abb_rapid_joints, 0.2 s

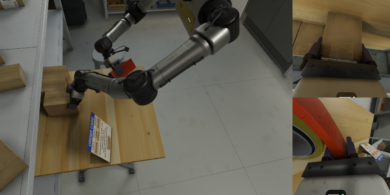R joints 33 20 -58 87 84 -78 26, 398 8 200, -41 61 -68, -17 68 71, 30. L joints 65 23 -98 68 43 -49 65, 658 140 189, 50 -2 -86, 3 100 0, 87. Torso joints 235. Base. Camera 485 826 1079, -18 -57 -80, -98 21 7
T_ROB_R: MoveAbsJ [32.9,20.1,-58.1,86.9,83.9,-77.5,25.9], vmax, fine, tool0;
T_ROB_R: g_MoveTo 29.8;
T_ROB_L: MoveAbsJ [64.7,22.8,-97.6,68.1,43.4,-48.8,65.2], vmax, fine, tool0;
T_ROB_L: g_MoveTo 86.7;
Set_torso [234.5];
Set_base [0.0,0.0,0.0];

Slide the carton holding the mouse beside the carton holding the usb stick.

T_ROB_R: MoveAbsJ [33.6,19.9,-60.4,89.1,78.8,-76.8,29.7], vmax, fine, tool0;
T_ROB_R: g_MoveTo 0.0;
T_ROB_L: MoveAbsJ [64.4,22.1,-97.5,67.4,43.3,-48.7,65.2], vmax, fine, tool0;
T_ROB_L: g_MoveTo 93.7;
